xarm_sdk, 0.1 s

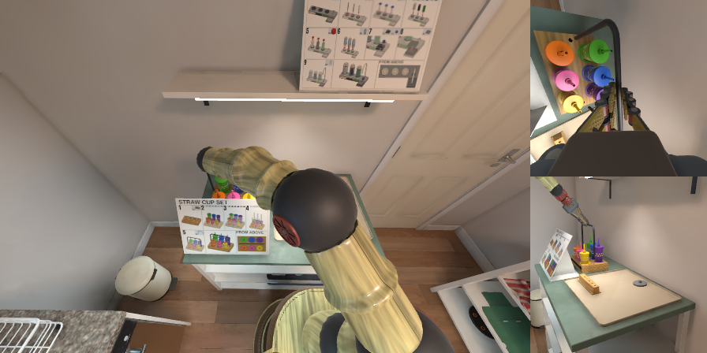R 655 365 320, 66 -3 -75, 75 -3 66, 11. Base. Camera 56 197 915, 67 0 -74, 1 -100 0
arm.set_servo_cartesian([654.7, 365.4, 319.6, 138.8, 0.4, 87.7])
arm.set_gripper_position(70)
base.move(0.0, 0.0, 0.0)

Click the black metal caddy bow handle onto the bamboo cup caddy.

arm.set_servo_cartesian([654.0, 365.6, 312.5, 138.9, 0.4, 87.7])
arm.set_gripper_position(37)
base.move(0.1, 0.2, 0.0)
